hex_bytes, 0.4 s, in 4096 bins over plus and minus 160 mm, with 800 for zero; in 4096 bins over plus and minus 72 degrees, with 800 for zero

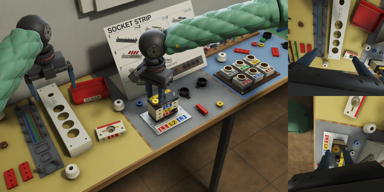R 7 624 687, 0 100 0, -82 0 58, 36. L -313 546 651, 0 100 0, 89 0 46, 110. Camera 747, -3 67 74, 100 5 0

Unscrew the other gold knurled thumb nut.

8058058D68047FF804FFE8037FD803800800800000
